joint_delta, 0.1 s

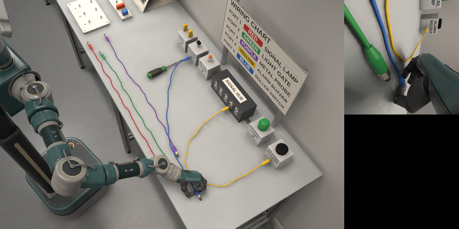R joints 79 110 -107 90 26 -33 30, 287 -769 2, -20 -67 -71, 96 -29 1, 6, tips 17 32 106, 18 63 108, 6 44 74, -10 40 66, -21 39 59. Torso joints 643. Base. Camera -79 -992 1300, 37 36 -86, 71 -71 0

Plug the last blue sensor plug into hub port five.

R497499497500502499499497t501501500i501495500m500500500r500500499l500500499 B500500500
